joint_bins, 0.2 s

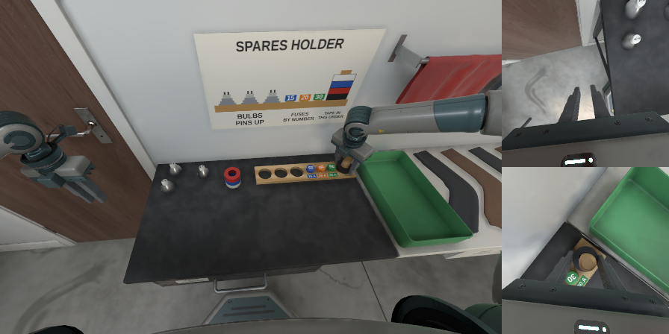R joints 99 53 -124 107 -110 70 -60, 601 -413 839, 16 -26 -95, -86 -51 -1, 59. L joints 84 78 -91 120 86 -84 40, 467 445 913, 1 -1 -100, -4 -100 1, 26. Torso joints 703. Base. Head -4 50. Camera 132 -5 1424, 64 -4 -77, -7 -100 0

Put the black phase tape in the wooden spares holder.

128 128 128 128 128 128 128 151 128 128 128 128 128 128 128 51 128 128 128 128 128 128
